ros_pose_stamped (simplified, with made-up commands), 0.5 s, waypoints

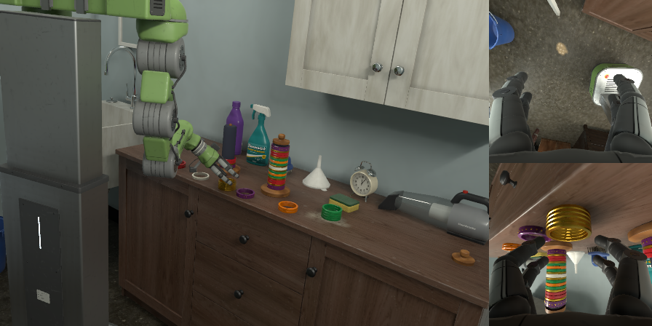R 524 -237 56, 47 -61 -64, 79 61 -1, 75, tips 18 -47 147, 18 45 146, -18 46 147, -18 -46 147. L 364 478 59, 0 0 -100, 0 -100 0, 126, tips 18 74 147, 18 -74 147, -18 -74 147, -18 74 147. Base. Camera -987 -876 646, 89 34 -31, 39 -92 9
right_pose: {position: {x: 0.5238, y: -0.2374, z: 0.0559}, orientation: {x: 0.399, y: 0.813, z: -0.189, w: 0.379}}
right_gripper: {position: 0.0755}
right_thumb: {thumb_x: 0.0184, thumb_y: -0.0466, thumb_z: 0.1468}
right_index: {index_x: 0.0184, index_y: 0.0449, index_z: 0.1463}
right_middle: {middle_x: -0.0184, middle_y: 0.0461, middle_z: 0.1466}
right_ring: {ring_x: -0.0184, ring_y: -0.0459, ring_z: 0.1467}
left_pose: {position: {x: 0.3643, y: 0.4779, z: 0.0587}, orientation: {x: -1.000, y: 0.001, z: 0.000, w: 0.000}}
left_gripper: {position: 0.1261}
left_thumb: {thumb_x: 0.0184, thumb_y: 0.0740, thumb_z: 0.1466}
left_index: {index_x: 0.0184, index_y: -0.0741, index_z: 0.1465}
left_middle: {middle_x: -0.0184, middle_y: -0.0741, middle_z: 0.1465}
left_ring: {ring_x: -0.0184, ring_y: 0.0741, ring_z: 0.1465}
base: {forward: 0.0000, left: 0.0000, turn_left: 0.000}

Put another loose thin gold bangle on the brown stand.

right_pose: {position: {x: 0.5244, y: -0.2384, z: 0.0462}, orientation: {x: 0.399, y: 0.813, z: -0.188, w: 0.379}}
right_gripper: {position: 0.0597}
right_thumb: {thumb_x: 0.0184, thumb_y: -0.0399, thumb_z: 0.1468}
right_index: {index_x: 0.0184, index_y: 0.0298, index_z: 0.1453}
right_middle: {middle_x: -0.0184, middle_y: 0.0299, middle_z: 0.1456}
right_ring: {ring_x: -0.0184, ring_y: -0.0297, ring_z: 0.1457}
left_pose: {position: {x: 0.3641, y: 0.4781, z: 0.0588}, orientation: {x: -1.000, y: 0.000, z: 0.000, w: 0.001}}
base: {forward: -0.0001, left: -0.0002, turn_left: 0.000}
